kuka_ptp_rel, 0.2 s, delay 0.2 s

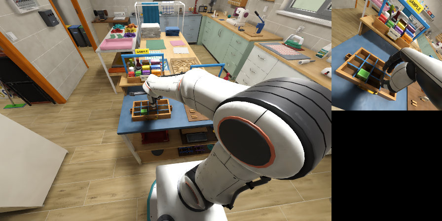R joints -23 -2 124 -42 31 43, 561 172 127, 2 0 -100, 100 -3 2, 35, tips 21 38 177, 34 94 178, 9 95 178, -14 57 94, -30 56 84. Torso joints 484. Base. Camera 18 148 686, 64 -7 -76, -11 -99 0

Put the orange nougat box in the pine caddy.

PTP_REL {A1 7.11, A2 0.38, A3 -0.79, A4 11.57, A5 -1.82, A6 -16.00}
GRIP(35.6)
